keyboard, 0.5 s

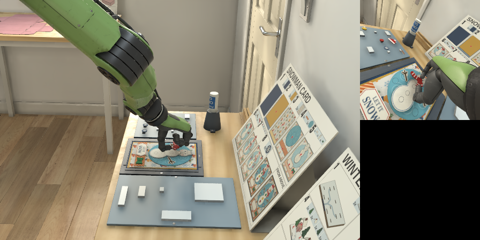R 1 621 1047, 4 100 4, 89 -5 45, 13, tips 18 27 107, 18 65 108, 7 44 66, -10 42 59. Base. Camera 645, 1 45 89, 100 -2 0

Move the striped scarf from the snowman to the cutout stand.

> d3 r2 s7 i1 e5 x4 middle 0 0 1 ring 0 -2 2
